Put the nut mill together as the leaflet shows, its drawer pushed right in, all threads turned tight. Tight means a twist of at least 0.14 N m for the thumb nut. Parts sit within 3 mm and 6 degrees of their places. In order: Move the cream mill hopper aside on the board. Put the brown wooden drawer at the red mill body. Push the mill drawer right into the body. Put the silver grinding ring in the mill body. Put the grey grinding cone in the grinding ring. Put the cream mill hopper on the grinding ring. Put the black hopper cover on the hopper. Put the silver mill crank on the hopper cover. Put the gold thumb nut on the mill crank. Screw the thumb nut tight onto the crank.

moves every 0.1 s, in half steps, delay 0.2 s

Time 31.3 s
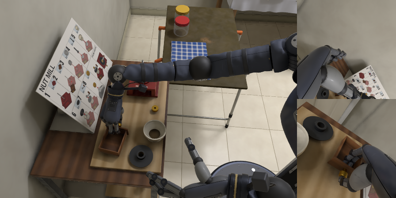C552 R466712378500600500473500404027t515526624i524568625m506568625r490540561l479540555e547663411 L509632308442509581576471558096t515512623i521394624m504394625r487393622l472396602e580692253

R504482503500506502500
R507482505500516500500r500501498l500501498
R509486505500526498500
R509490505500532500500
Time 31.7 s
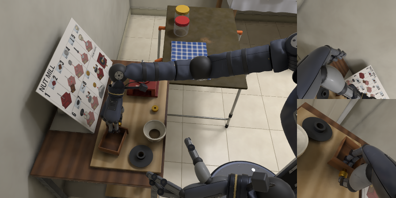C552 R466710379499600500471500404027t515526624i524568625m506568625r490541558l479541553e548665413 L509632308442509581576471558096t515512623i521394624m504394625r487393622l472396602e580692253

R507492505500536500500r499501499
R506494503498538500500
R507494505498538500500
R507494505500538500500
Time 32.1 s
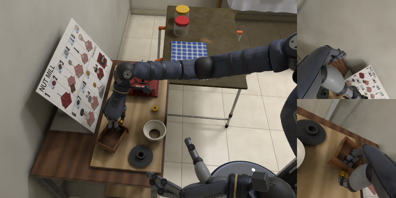C552 R468707380500600500449500414027t515526624i524568625m506568625r490542557l478541551e553672419 L509632308442509581576471558096t515512623i521394624m504394625r487393622l472396602e580692253

R507494505500538500500
R508496503500538500500
R509496505500538500500
R509496505500538500500
